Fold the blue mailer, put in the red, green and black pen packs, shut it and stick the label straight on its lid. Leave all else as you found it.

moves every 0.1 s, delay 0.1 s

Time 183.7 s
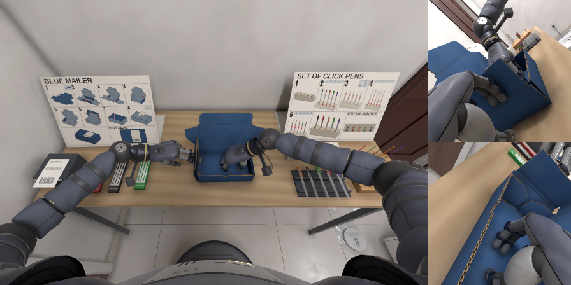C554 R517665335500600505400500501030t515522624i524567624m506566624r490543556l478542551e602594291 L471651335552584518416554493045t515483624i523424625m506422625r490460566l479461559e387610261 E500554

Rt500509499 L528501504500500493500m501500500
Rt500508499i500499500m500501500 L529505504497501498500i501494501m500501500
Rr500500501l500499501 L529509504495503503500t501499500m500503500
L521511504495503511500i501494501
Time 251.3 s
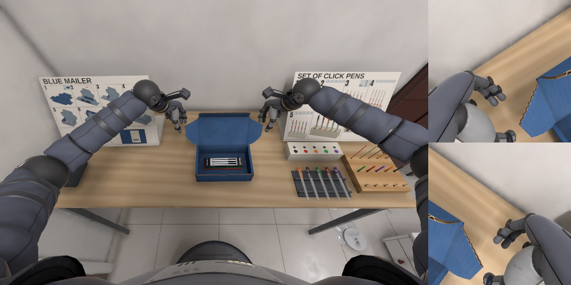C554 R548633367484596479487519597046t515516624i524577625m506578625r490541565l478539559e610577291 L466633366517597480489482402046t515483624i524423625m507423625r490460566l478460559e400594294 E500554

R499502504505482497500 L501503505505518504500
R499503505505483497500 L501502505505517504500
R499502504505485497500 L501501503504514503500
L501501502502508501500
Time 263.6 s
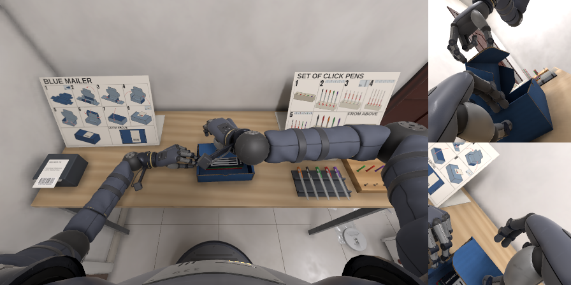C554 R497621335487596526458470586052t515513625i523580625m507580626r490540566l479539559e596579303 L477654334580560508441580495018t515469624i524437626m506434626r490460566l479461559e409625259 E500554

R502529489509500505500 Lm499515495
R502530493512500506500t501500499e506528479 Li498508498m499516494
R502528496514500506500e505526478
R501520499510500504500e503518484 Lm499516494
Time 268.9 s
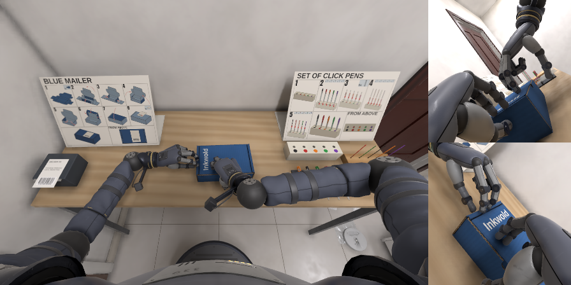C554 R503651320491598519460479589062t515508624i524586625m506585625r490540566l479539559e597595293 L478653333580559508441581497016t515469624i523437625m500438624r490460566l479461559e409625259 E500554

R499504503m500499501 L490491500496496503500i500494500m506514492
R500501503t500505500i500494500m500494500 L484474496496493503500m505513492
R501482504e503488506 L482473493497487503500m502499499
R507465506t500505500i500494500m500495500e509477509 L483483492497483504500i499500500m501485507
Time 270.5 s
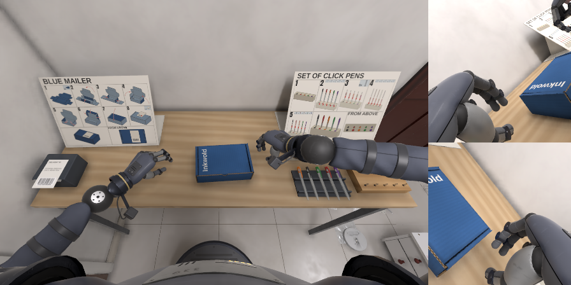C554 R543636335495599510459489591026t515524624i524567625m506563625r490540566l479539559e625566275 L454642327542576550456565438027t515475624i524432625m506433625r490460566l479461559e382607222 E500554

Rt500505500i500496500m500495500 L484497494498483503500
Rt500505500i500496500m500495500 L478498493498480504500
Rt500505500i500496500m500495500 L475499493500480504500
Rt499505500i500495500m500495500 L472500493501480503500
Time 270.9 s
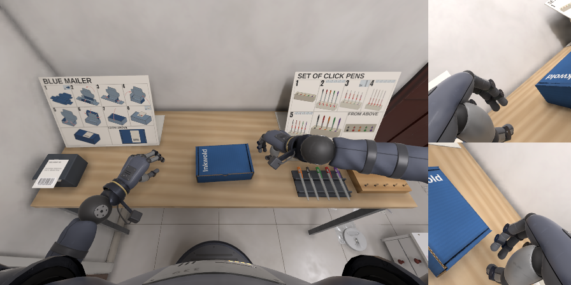C554 R543636335495599510459489591015t516530624i524562625m506557625r490540566l479539559e625566275 L447640325527578556470563428027t515475624i524432625m506433625r490460566l479461559e405618205 E500554

Rt499505500i500495500m500495500 L470500492502481502500
Rt500505500i500495500 L467500489503481502500
R500500499t500505500i500495500 L464499488505482502500
Rt500505500i500495500 L460500487507482502500
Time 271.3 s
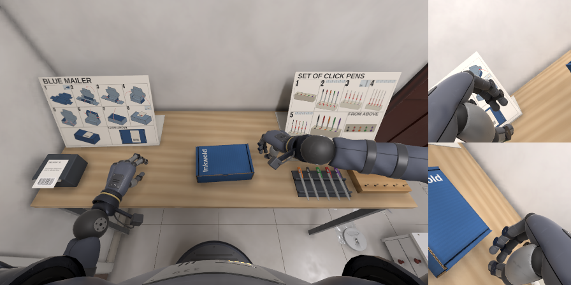C554 R544636335495599510459489591003t515536624i524556625m506551625r490540566l479539559e626566275 L433640321508577563489564424027t515475624i524432625m506433625r490460566l479461559e426620193 E500554

Rt500505500i500496500 L456501487509482501500
Ri500498500 L453501486510483501500
Rt501508497i499496498m500496498r500501499 L451501485510484501500
Rt502519492i497490496m499491495r500501498l500500498 L450502485511487501500
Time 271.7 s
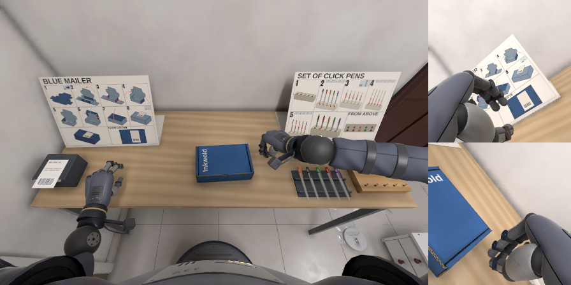C554 R543636335495599510459489591000t515540625i524551626m506551626r490540566l479539559e626566275 L414640316489569572507573432027t515475624i524432625m506433625r490460566l479461559e431616186 E500554

Rt503526487i496487494m499487492r500500497l501500497 L448504485511490501500
Rt502517493i498491497m499492496r500500497 L447506485511494501500
Rt501507498i499496499m501497499r500500497l501501497 L446507485511498501500
Rt500499500i500499500m501501501r500500497 L445508486512503502500
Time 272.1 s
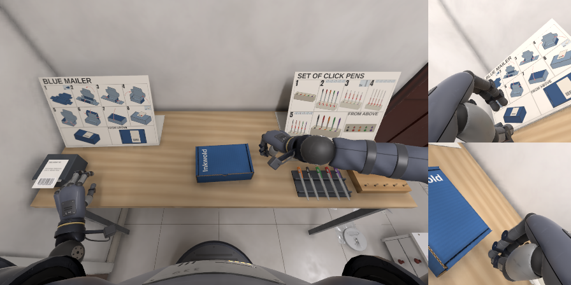C554 R543636335495599510459489591000t515545623i523550625m505548624r490540563l479539557e626566275 L392641310478556580515583446027t515475624i524432625m506433625r490460566l479461559e417610183 E500554

Rr500500497l500500498 L445509486512508502500
Rt500501499i500499499r500501498l500500498 L445509486512511502500
Rl500500499 L445510487511512502500
L448510488511512502500
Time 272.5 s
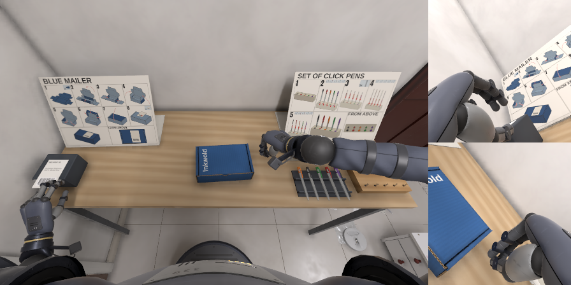C554 R543636335495599510459489591000t515542624i524550625m506550625r490540560l479540554e626567275 L369643304485541590509591460027t515475624i524432625m506433625r490460566l479461559e393600190 E500554

Rr500501501l500500501 L453509489510511502500
Rm500499499 L462507491508508502500
L480504496504504501500
hold
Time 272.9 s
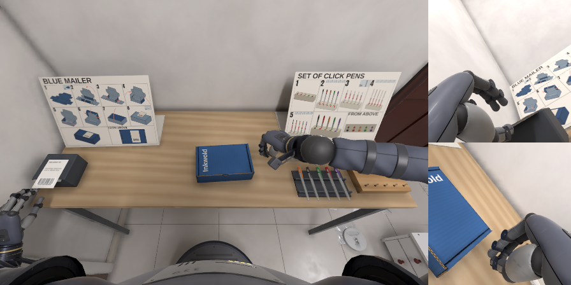C554 R544636335495599510459489591000t515542623i524551625m506550625r490541560l479540554e626566275 L349646299499526596500596474027t515475624i524432625m506433625r490460566l479461559e383602207 E500554

L501500500
Ri499498500
L500502504t500498500m500501500
L500505514t500494499i500502500m500503499r500500499l500500499
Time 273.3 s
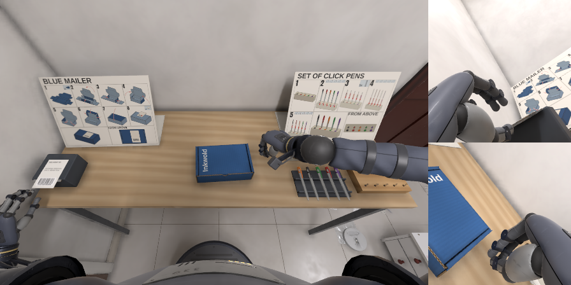C554 R543636335495599510459489591000t515542623i524551625m506550625r490542560l478540554e626567275 L348646299500526597500597474027t515475624i524432625m506433625r490460566l479461559e382602209 E500554

Rt500503500 L500507523t500499500i499500500m500501500r499500500l500501500
Rt500503499 L501507526t500494499i500503500m500503499r500500499l500500499
Rt500503499 L501507522t500501500i500501500m500500501r500500501l500500501
L500504511t500495499i500503499m500503499r500500499l500500499
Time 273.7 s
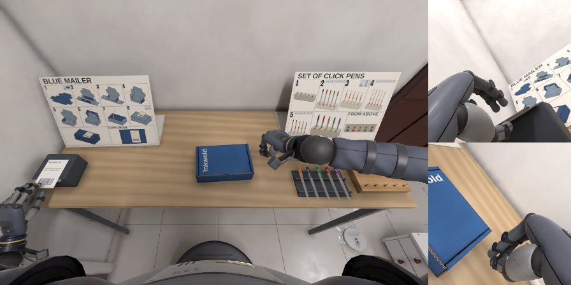C554 R544636335495599510459489591000t515542624i524550626m506550625r490542560l478540554e626566275 L348649307500525597500597475023t515471624i523433625m506435625r490460566l479461559e383606215 E500554

L500501503t500501500i500501500m500500501r500500501l500500501
Lt500495499i500502499m500502499r500500499l500500499
Lt500499501i500503501m500504501r500500501l500500501
Lt500498501m500505500
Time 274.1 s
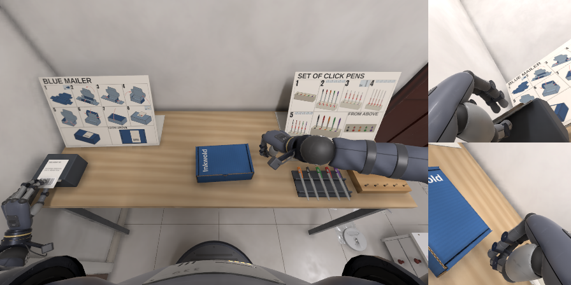C554 R543636335495599510459489591000t515542624i524550626m506550625r490542560l478540554e626567275 L348650310499526597500597474018t515469623i523436625m506436625r490460566l479461559e383607218 E500554

Lt500499501i500503501m500504500
Lt500496500i500506500m500505500
Lt500496500i500506500m500505500
Lt500496500i500506500m500505500
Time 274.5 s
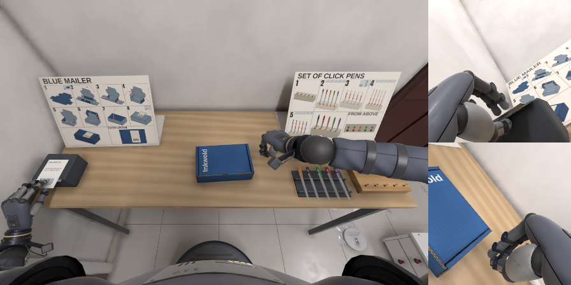C554 R543636335495599510459489591000t515542624i524550626m506550625r490542560l478540554e626566275 L348650310499526597500597474011t515466624i524440626m506442625r490460566l478461560e383607218 E500554

Lt500496500i500506500m500505500
Lt500496500i500506500m500505500
Lt500496500m500501500
Lm500502499
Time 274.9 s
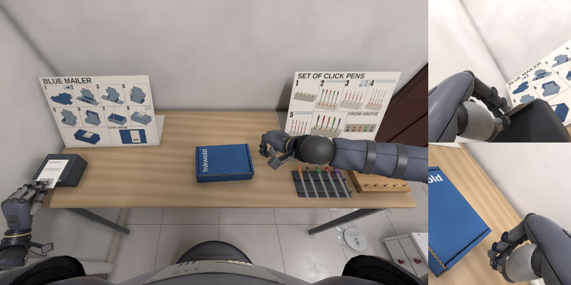C554 R543636335495599510459489591000t515542624i524550626m506550625r490542560l478540554e626567275 L348650310499526597500597474000t515462624i524447626m506447626r490460566l478461560e383607218 E500554

Lt500495498i499505498m500504498r500500499l501500499
Lt501490496i498507497m499507497r500500497l501500497
Lt501486494i497509496m499508496
Lr500500497l501500497e497497501
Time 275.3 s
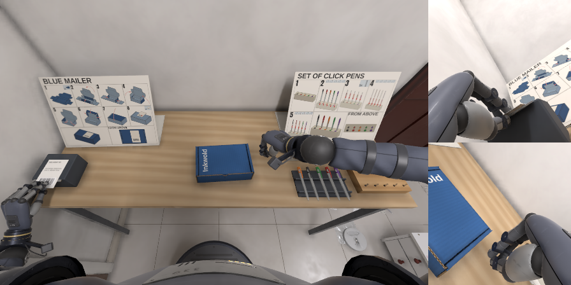C554 R543636335495599510459489591000t515542624i524550626m506550625r490542560l478540554e626567275 L348650310499526597500597474000t515460624i524448626m506448626r490460565l479461558e383607218 E500554

Li498508497r500500497l501500497e492492503
Lr500500497e488489505
Lr500500497l500500498e488488507
Lr500500497l500500498e488488508
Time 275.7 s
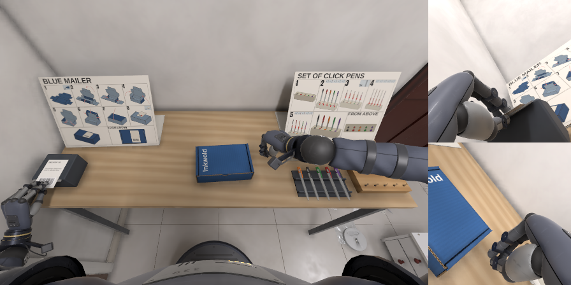C554 R543636335495599510459489591000t515542624i524550626m506550625r490542560l478540554e626566275 L348650310499525597500597475000t515460624i524448626m506448625r490460561l480461555e380604219 E500554

Le489489509
Lr500499497l500499498e490489509
Le490490510
Le491490511
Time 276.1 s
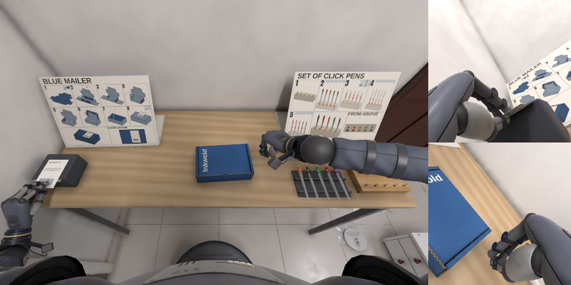C554 R543636335495599510459489591000t515542624i524550626m506550625r490542560l478540554e626566275 L348650310499525597500597475000t515460624i524448626m506448625r491460558l479460552e376600223 E500554

Lr499499499l500499499e492491511
Le493492511
Le493492511
Lr500498499l500499499e494493512
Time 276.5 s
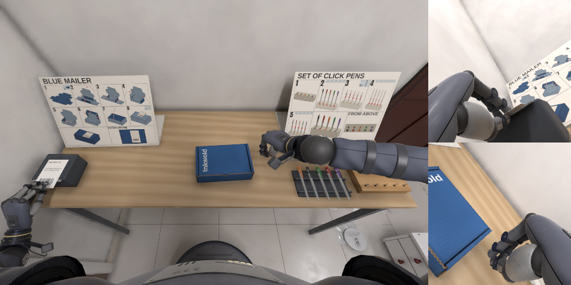C554 R543636335495599510459489591000t515542624i524550626m506550625r490542560l478540554e626566275 L348650310499525597500597475000t515460624i524448626m506448625r490459557l478459551e372596227 E500554

L500498500e494491510
L500491500
L500483502
L500474504
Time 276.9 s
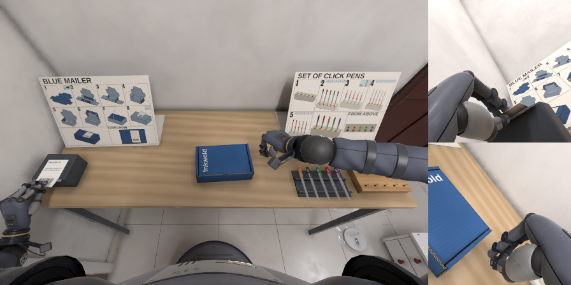C555 R544636335495599510459489591000t515542624i524550626m506550625r490542560l478540554e626566275 L348647310499526597500597474000t515459624i524449626m506448625r490457556l478458551e370592231 E500554

L504468505
L513468507
L525474508
L540485508
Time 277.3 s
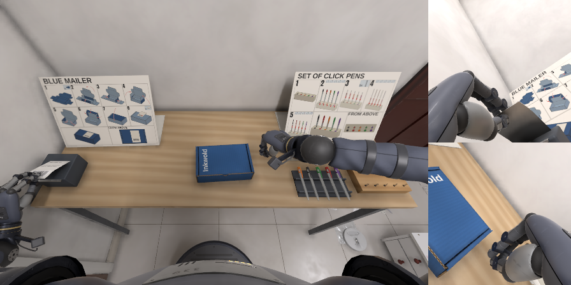C554 R544636335495599510459489591000t515542624i524550626m506550625r490542560l478540554e626567275 L352635313499526597500597474000t515459624i524449626m506448625r490457556l478458551e364578231 E500554

L550493508500500500500
L554497507
L554499506
L554500506499501500500
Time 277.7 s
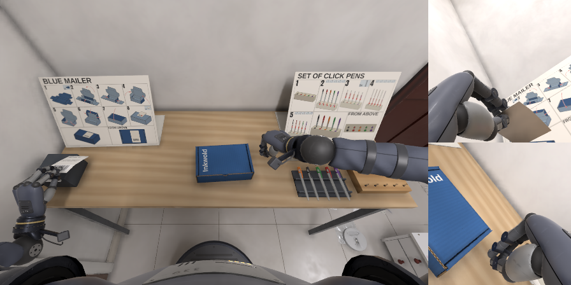C554 R543636335495599510459489591000t515542624i524550626m506550625r490542560l478540554e626566275 L373632315498527596500596473000t515459624i524449626m506448625r490457556l478458551e362573231 E500554

L553499507
L554499507500500500500e506518499
L554500506500500500500
L554500506
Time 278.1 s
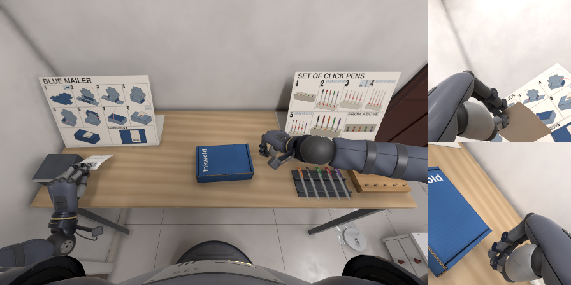C554 R543636335495599510459489591000t515542624i524550626m506550625r490542560l478540554e626566275 L395632318498527596500596473000t515459624i524449626m506448625r490457556l478458551e364579230 E500554

L554499506
L554499507
L554500506499500500500
L554500506
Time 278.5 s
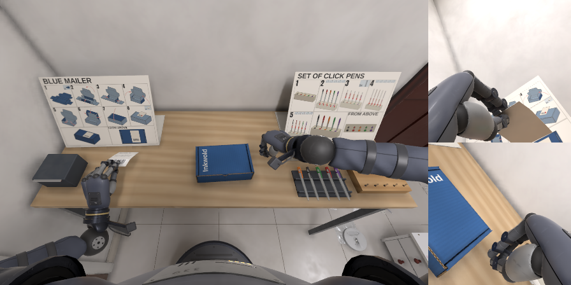C554 R543636335495599510459489591000t515542624i524550626m506550625r490542560l478540554e626566275 L419632321498528596500596472000t515459624i524449626m506448625r490457556l478458551e370591229 E500554

L554500506e525535502
L553499507e527535505
L553499507499500500500e531534505
L553500506e535533505
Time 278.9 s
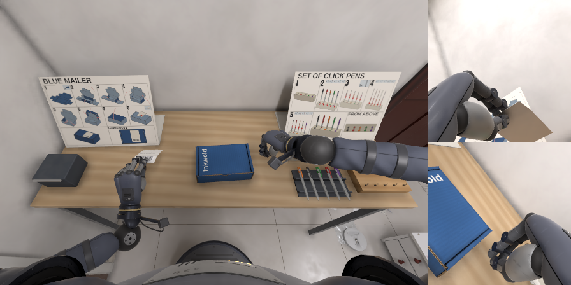C554 R543636335495599510459489591000t515542624i524550626m506550625r490542560l478540554e626566275 L441631324497528596501596472000t515459624i524449626m506448625r490457556l478458551e380607229 E500554

L554500506e538532506
L554500506e540530507
L553499506e542527508
L553500506499500500500e544524509
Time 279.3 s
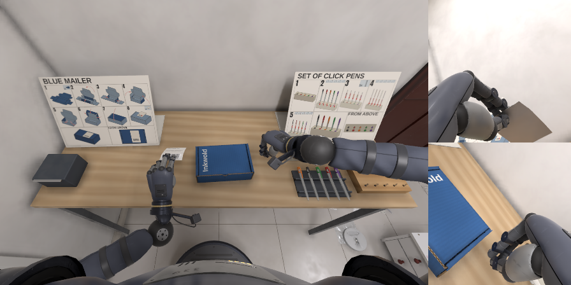C554 R543636335495599510459489591000t515542624i524550626m506550625r490542560l478540554e626567275 L464631326497529596501596471000t515459624i524449626m506448625r490457556l478458551e397621231 E500554

L554500506e545522510
L554499506e547519511
L554499507e547515511
L553499507499500500500e546510515
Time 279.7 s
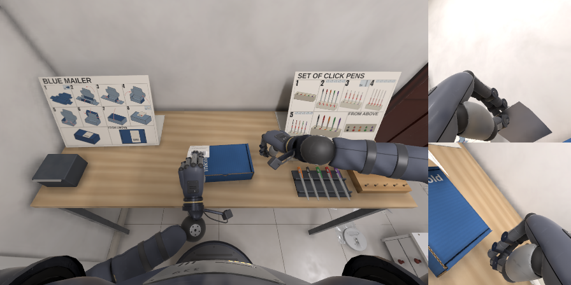C554 R543636335495599510459489591000t515542624i524550626m506550625r490542560l478540554e626566275 L487631329496529595501596471000t515459624i524449626m506448625r490457556l478458551e416630235 E500554

L553499506e545507518
L553500506e546504516
L545500505e541502511
L525499502499501499500e522500506
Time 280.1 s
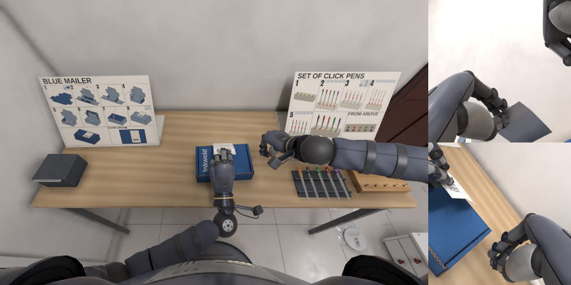C554 R543636335495599510459489591000t515542624i524550626m506550625r490542560l478540554e626567275 L510631332496530595501595470000t515459624i524449626m506448625r490457556l478458551e437634242 E500554

hold
L498500500
hold
hold
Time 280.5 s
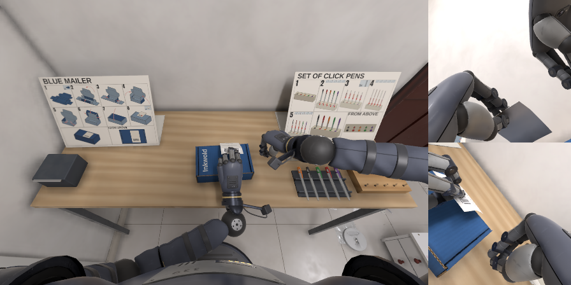C554 R544636335495599510459489591000t515542624i524550626m506550625r490542560l478540554e626567275 L514631332497531595501595469000t515459624i524449626m506448625r490457556l478458551e443634244 E500554

L500511501499498500500
R499500501500501500500 L499522500498496500500
R489500506499502499500t500499500i500502500m501503500r500499501l500500502 L499523498496496500500
R478499511498503499500t499491501i501509501m501510501r500500502l500499504e483505526 L499519495494498500500
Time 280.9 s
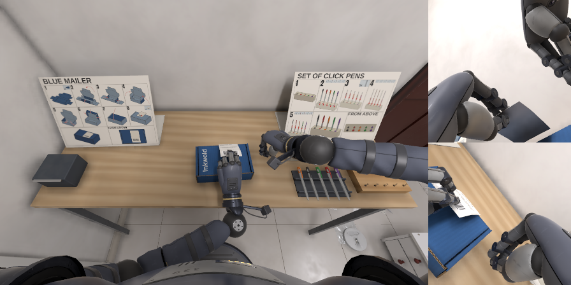C554 R543636336496599510460490591000t515542624i524550626m506550625r490542560l478540554e625567275 L513637332494533594502595467000t515459624i524449626m506448625r490457556l478458551e444634243 E500554

R473499514497504499500t499487501i500513500m500513501e479504531 L500517494493499500500
R473499514497505499500t500488501i500512500m500513501r500500502l501499503e477505530 L500515495492500499500
R473499514498505499500i500508499m500508500r500500502e476506528 L500514496492500499500
R474499514498504499500t501497500e475504527 L500513496493500500500
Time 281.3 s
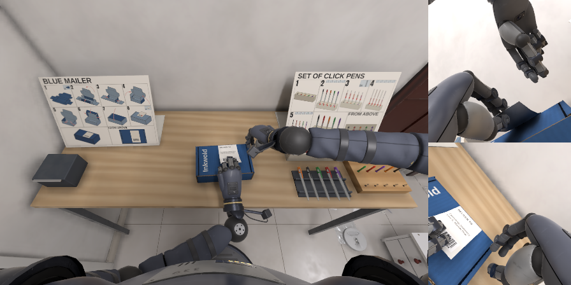C554 R532636341497600506466494594019t514530625i524563626m506564626r490541563l479539559e617569287 L514644330493542590504591458000t515459624i524449626m506448625r490457556l478458551e446634240 E500554

R474499514498504499500i500502500r500500502l500500501 L501508497496500500500
R473499514498504499500
R473499515498505500500 L500500500
R474500513498505500500r500499501 Lt502488496i498508497
